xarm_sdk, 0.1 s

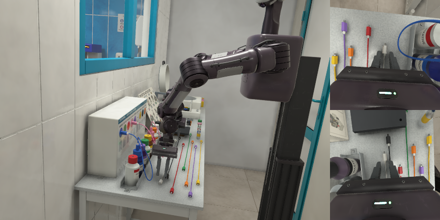R 451 -281 63, -1 -42 -91, -100 2 0, 23. L 456 215 39, 1 42 -91, 100 -1 0, 23. Base. Camera 330 1217 555, 13 -97 -22, -99 -15 8
right.set_servo_cartesian([450.7, -281.5, 62.6, -179.9, -24.9, -91.0])
right.set_gripper_position(178)
left.set_servo_cartesian([455.9, 215.1, 38.7, 179.7, -25.0, 89.3])
left.set_gripper_position(178)
base.move(0.0, 0.0, 0.0)

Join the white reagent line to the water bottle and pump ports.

right.set_servo_cartesian([451.4, -287.7, 49.7, -180.0, -24.9, -90.9])
left.set_servo_cartesian([455.7, 218.6, 35.9, 179.8, -25.1, 89.3])
base.move(0.0, -0.1, 0.0)
